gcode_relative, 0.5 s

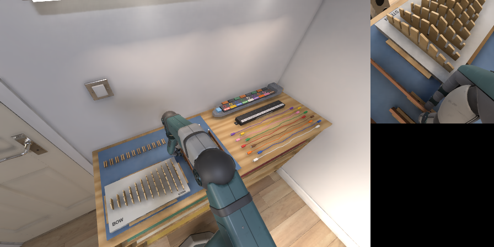R 229 558 863, 55 -28 -79, -81 6 -59, 0, tips 15 35 124, 16 57 126, 6 44 68. Base. Head 52 49. Camera -12 235 1562, 41 52 -75, 78 -62 0

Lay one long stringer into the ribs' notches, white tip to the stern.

G91 G1 X-3.8 Y0.1 Z6.3
M100 (thumb) 1.0 0.2 0.4
M100 (middle) 0.0 0.1 -2.7
